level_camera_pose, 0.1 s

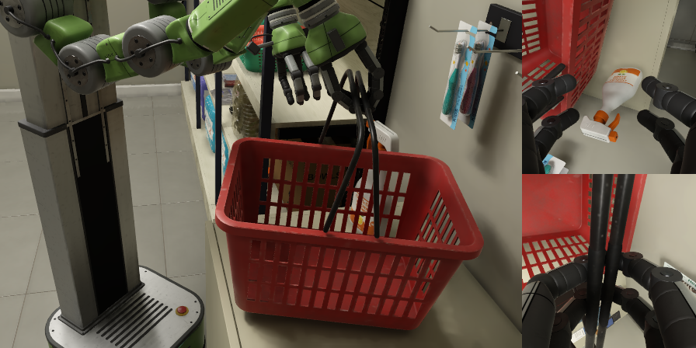R 187 307 749, 55 82 -17, 84 -55 7, 0, tips 18 -7 146, 18 2 146, -18 1 145, -18 -8 147. L 108 399 992, 31 89 -34, -18 40 90, 59, tips 18 37 147, 18 -38 146, -18 -38 147, -18 37 147. Camera 1604, 2 52 86, 100 -5 0
R547577437555582483584445507000t500500500i500500500m500500500r500500500 L527600498531589466482540590059t500500500i500500500m500500500r500500500

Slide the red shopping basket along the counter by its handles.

R547578440554582481584445503000t500532477i500456460m500458463r500547460 Li500500501m500500501
